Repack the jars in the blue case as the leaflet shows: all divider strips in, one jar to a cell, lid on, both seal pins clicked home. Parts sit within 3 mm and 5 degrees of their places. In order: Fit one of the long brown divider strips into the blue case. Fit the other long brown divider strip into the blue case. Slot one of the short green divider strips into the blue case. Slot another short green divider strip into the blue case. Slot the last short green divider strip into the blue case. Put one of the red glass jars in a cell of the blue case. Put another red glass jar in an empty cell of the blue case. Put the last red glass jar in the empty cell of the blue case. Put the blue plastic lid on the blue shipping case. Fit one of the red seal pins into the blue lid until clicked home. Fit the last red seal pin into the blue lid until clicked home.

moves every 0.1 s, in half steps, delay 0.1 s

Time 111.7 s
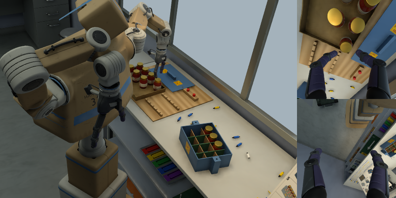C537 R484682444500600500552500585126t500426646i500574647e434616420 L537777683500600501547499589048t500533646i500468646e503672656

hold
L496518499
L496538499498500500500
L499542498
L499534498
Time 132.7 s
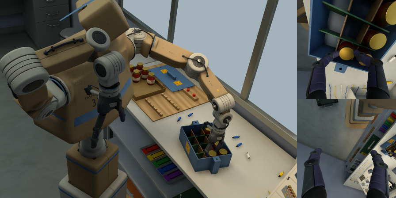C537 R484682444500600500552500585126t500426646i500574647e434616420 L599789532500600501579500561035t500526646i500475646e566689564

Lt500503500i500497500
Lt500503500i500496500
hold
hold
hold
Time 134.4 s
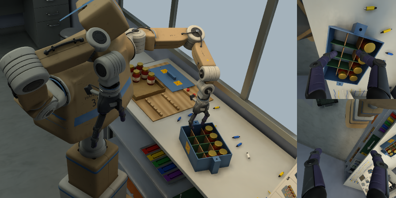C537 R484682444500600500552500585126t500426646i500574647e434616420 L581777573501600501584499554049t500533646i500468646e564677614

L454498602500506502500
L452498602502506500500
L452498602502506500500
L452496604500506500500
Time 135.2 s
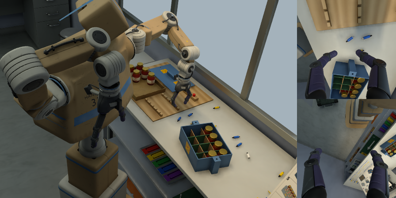C537 R484682444500600500552500585126t500426646i500574647e434616420 L562777616500600500588500547049t500533646i500468646e531677648

L455498600505506503500e422504534
L454498602507506504500e427498527
L455496600509508504500e437492520
L455496598510508502500e443488515
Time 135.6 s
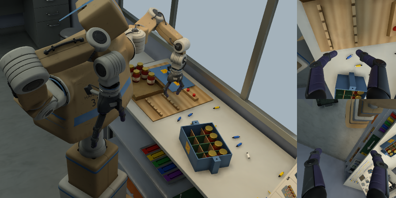C537 R484682444500600500552500585126t500426646i500574647e434616420 L553777637498600504591500543049t500533646i500468646e515676654

L453496600510506502500e448490510
L452498602509506504500e454486509
L452498604509506504500e457488508
L454496602510506502500
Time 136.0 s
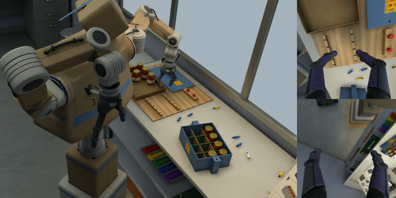C537 R484682444500600500552500585126t500426646i500574647e434616420 L545777656496599510592500539049t500533646i500468646e507674655

L455496600510506502500
L453496600508508502500
L452498602508508502500
L452496602510506502500e487502501
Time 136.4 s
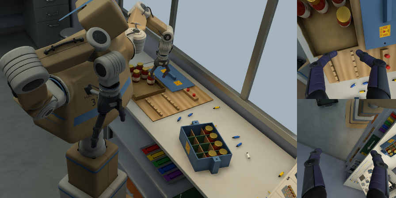C537 R484682444500600500552500585126t500426646i500574647e434616420 L534777680494599515594501534049t500533646i500468646e500671656

L458496597510506500500
L465496576508504500500
L474496555506504501500
L487496528
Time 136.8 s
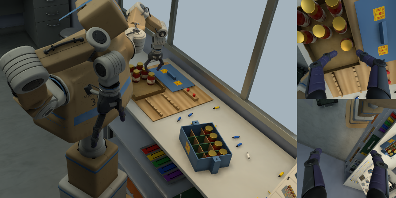C537 R484682444500600500552500585126t500426646i500574647e434616420 L527777697493598520595500530049t500533646i500468646e500672656

hold
hold
hold
hold
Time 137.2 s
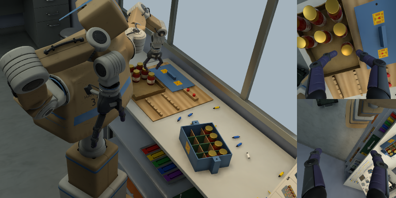C537 R484682444500600500552500585126t500426646i500574647e434616420 L526777698493598521595500530049t500533646i500468646e500672656

hold
L499498498
L499498496
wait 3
L498520500
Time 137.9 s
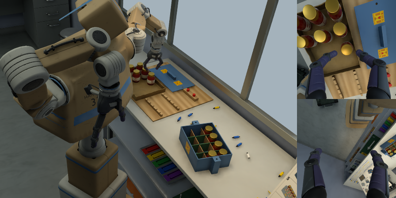C537 R484682444500600500552500585126t500426646i500574647e434616420 L526777698493598521595500530049t500533646i500468646e500672656

L500540500500500498500
L502546499
L500536498
L498520500
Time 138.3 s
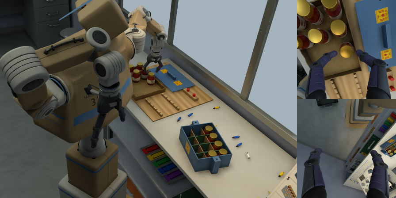C537 R484682444500600500552500585126t500426646i500574647e434616420 L527784698494598521595500530049t500533646i500468646e502677656

hold
hold
Lt500495500i500505500
hold
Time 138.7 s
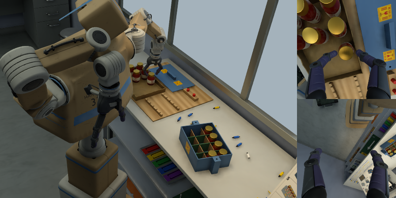C537 R484682444500600500552500585126t500426646i500574647e434616420 L527787698494598521595499530047t500532646i500468646e503679655

Lt500495500
Lt500495500i500505500
Lt500495500
Lt500495500i500499500
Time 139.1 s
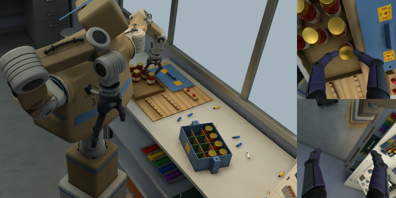C537 R484682444500600500552500585126t500426646i500574647e434616420 L527787698494598521595499530038t500527646i500472647e503679655

Lt500497499i500505499
Lt500491497i500515496
Lt500486495i500525492
Lt500484494i500525491
Lt500483494i500526491
Li500525491
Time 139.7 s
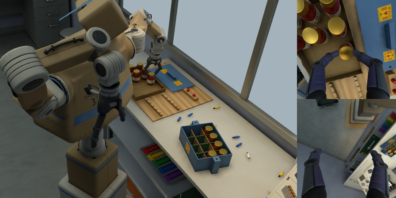C537 R484682444500600500552500585126t500426646i500574647e434616420 L527787698494598521595499530034t500524646i500474646e503679655

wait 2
L499460498
L499422496e474448504
L501398486e469434501
L507396471498500500500e472434497
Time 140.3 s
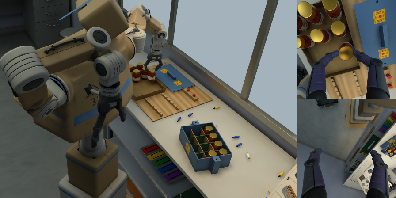C537 R484682444500600500552500585126t500426646i500574647e434616419 L527775697494597521595499530034t500524646i500474646e499670656

L523416442494496499500e483450496
L535446416490490498500
L546474398490488498500
L544490396490490498500
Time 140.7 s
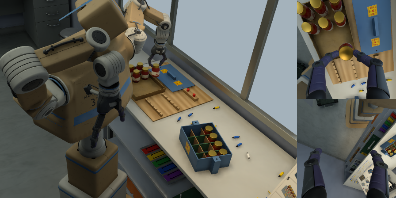C537 R484682444500600500552500585126t500426646i500574647e434616420 L534763682495598517594499535034t500524646i500474646e496663655

L547496392490490498500
L545496392490490498500e531516501
L545496392490490498500e533520502
L545496394491490496500
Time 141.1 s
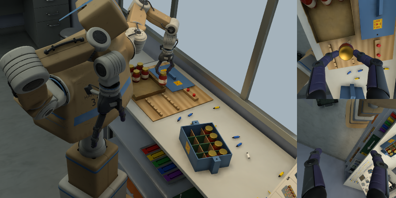C537 R484682444500600500552500585126t500426646i500574647e434616420 L544763659496599511591499541034t500524646i500474646e502665655

L545496392491490496500
L545496394490492498500e560504492
L545498394490492498500e569508486
L542498395492492498500
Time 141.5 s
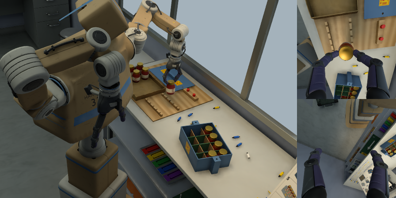C537 R484682444500600500552500585126t500426646i500574647e434616420 L553763640497600506589500547034t500524646i500474646e511667654

L543496393493492496500
L543496393493492496500
L545496394498490500500
L545496392503488503500
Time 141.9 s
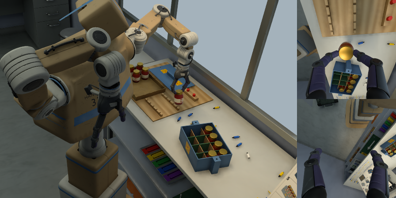C537 R484682444500600500552500585126t500426646i500574647e434616420 L563763618499600501585500552034t500524646i500474646e526671650

L545496392505488503500
L545498392507490504500e606524413
L543496393507490504500e601506399
L545494392509490504500e595488383
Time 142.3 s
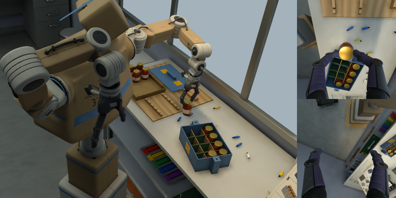C537 R484682444500600500552500585126t500426646i500574647e434616420 L575763592495600506580500559034t500524646i500474646e553677630

L545496392509490506500e581478374
L545496394507490506500e565470370
L545496392507490504500e551466358
L545494394507490504500e536470352
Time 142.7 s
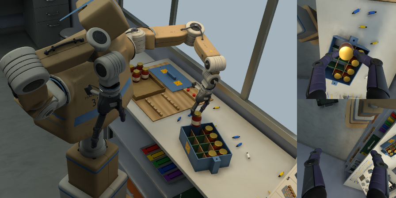C537 R484682444500600500552500585126t500426646i500574647e434616420 L583763573490599511576500565034t500524646i500474646e565673610

L545494394505490503500e518478344
L544496397505492503500e505498347
L535496416504494501500e492516366
Re504498499 L524496436502494500500e486520391
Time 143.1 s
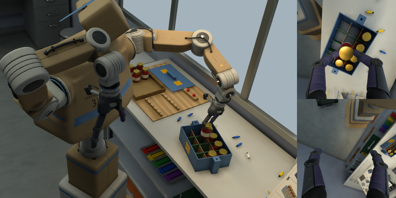C537 R484682444500600500552500585126t500426646i500574647e434615419 L594763550485598515571500570034t500524646i500474646e570670573

L511498466
hold
hold
hold
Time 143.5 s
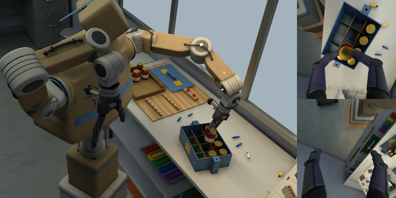C537 R484682444500600500552500585126t500426646i500574647e434616420 L596763545485598515570500571034t500524646i500474646e569671566

hold
hold
L495496503
L493496504
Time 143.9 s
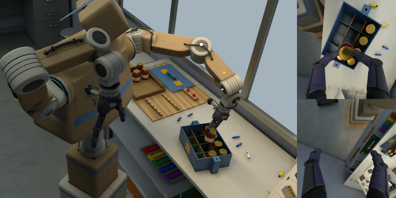C537 R484682444500600500552500585126t500426646i500574647e434616420 L596763545485598515570500571034t500524646i500474646e569671566

hold
L496496501502500500500
hold
L496496501
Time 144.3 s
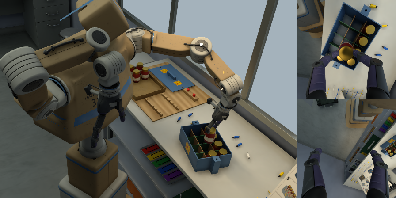C537 R484682444500600500552500585126t500426646i500574647e434616420 L596763545485598516570499571034t500524646i500474646e568671566

L495512503
L495540503
L495558503
L495560503
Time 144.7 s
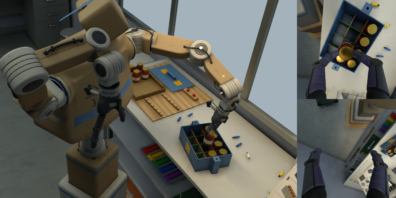C537 R484682444500600500552500585126t500426646i500574647e434616420 L595771546485597516570499571034t500524646i500474646e568677564

L496558501
L496562501
L496558501
L498546501
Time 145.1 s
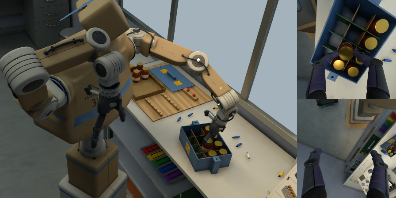C537 R484682444500600500552500585126t500426646i500574647e434616420 L595784546484597516570500571034t500524646i500474646e565687559

L498528501
hold
L496498501
hold
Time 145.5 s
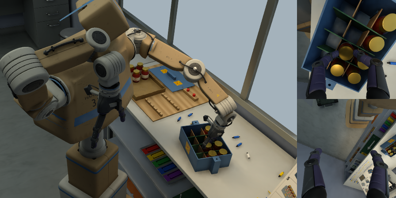C537 R484682444500600500552500585126t500426646i500574647e434616420 L595789546485597516570499571034t500524646i500474646e563691557

hold
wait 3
L495494505
hold
hold
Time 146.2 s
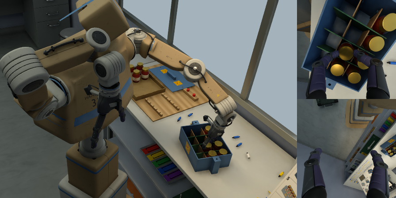C537 R484682444500600500552500585126t500426646i500574647e434616420 L595788546485598516570499571034t500524646i500474646e564691557

hold
L496500501
L494504501t500488496i500519494
L494502501t500496499i500507499
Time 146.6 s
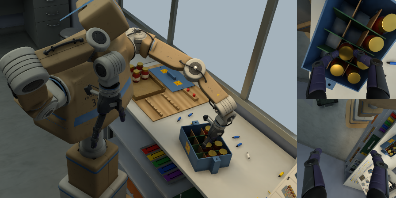C537 R484682444500600500552500585126t500426646i500574647e434616420 L595789546485598516570499571034t500524646i500474646e563692557

Lt500501500i500499500
Lt500503500i500497500
Lt500503500i500496500
hold
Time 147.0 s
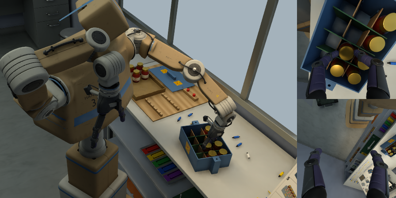C537 R484682444500600500552500585126t500426646i500574647e434616420 L595789546485598516570499571039t500527646i500472646e563692556

Li500499500
Lt500501500
L495490503t500501500
L495462505
L488436514t500504500i500497500
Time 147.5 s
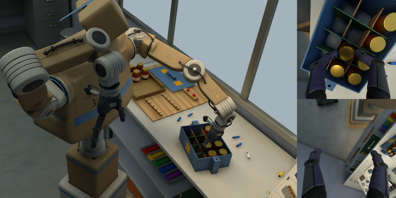C537 R484682444500600500552500585126t500426646i500574647e434616420 L595789546485598516570499571042t500529646i500470646e563692557

L471436544498498500500
L455454575495496497500
L446474594493494496500
L440488601493492496500
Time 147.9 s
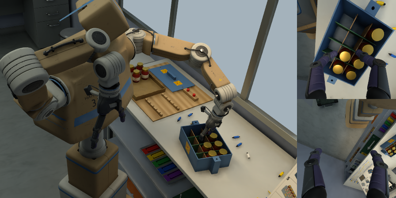C537 R484682443500600500552500585126t500426646i500574647e434616420 L591778553487598514569499572048t500533646i500468646e570680577

L439496598493492494500
L437498596493494494500
L440496592495494497500
L439496596495494497500
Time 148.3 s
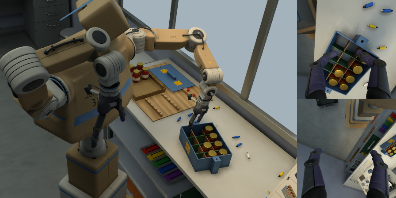C537 R484682444500600500552500585126t500426646i500574647e434616420 L577777576492599508565500576049t500533646i500468646e564678613

L441498597495494495500
L441498597495494495500
L439496596495494495500
L442496593495494495500
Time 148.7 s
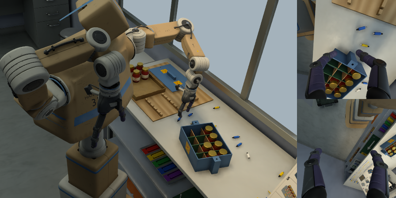C537 R484682444500600500552500585126t500426646i500574647e434616420 L566777596495600504562500579049t500533646i500468646e547677636

L442498593495494495500
L441498597497494495500e384496570
L439498596499494498500e380498561
L442498593499494498500e386496544
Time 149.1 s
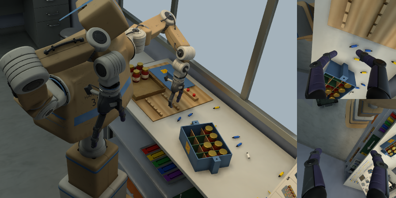C537 R484682444500600500552500585126t500426646i500574647e434616420 L554777616499600500559500581049t500533646i500468646e524677651

L441496597500494498500
L441496597500492500500
L441496597500492500500
L441498597500492500500e416482506
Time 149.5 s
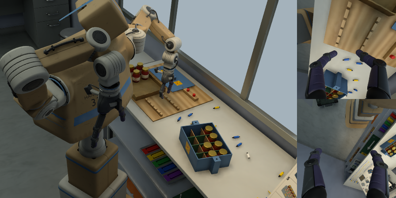C537 R484682444500600500552500585126t500426646i500574647e434616420 L544777633500600500555501583049t500533646i500468646e507674655

L442498595502492500500e428488501
L442498595502494500500
L441496597502494500500
L442496595500494498500
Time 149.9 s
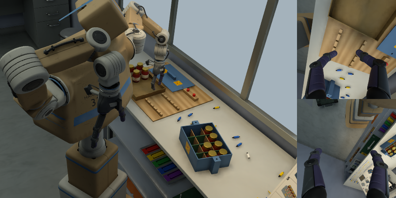C537 R484682444500600500552500585126t500426646i500574647e434616420 L532777653499600500551501586049t500533646i500468646e492671656

L442496595500492498500
L445496589502494500500e480498497
L455496573502494500500e486502499
L467498552
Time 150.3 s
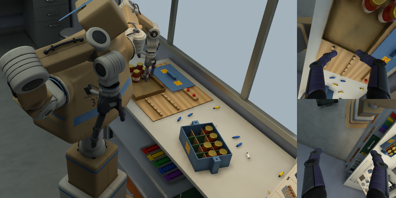C537 R484682444500600500552500585126t500426646i500574647e434616420 L519777675499600499546501589049t500533646i500468646e485669655

L481498528
hold
hold
hold
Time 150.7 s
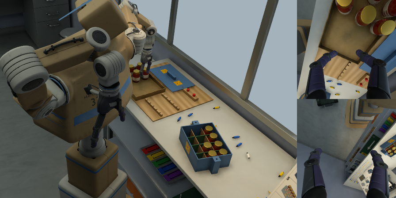C537 R484682444500600500552500585126t500426646i500574647e434616420 L515777680500600500545501589049t500533646i500468646e484669655

hold
hold
L503498497
L503498495
hold
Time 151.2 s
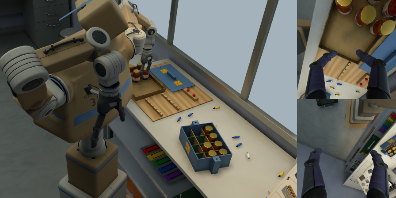C537 R484682444500600500552500585126t500426646i500574647e434616420 L516777680500600500545500589049t500533646i500468646e485669655

hold
hold
B497501499
B489505499
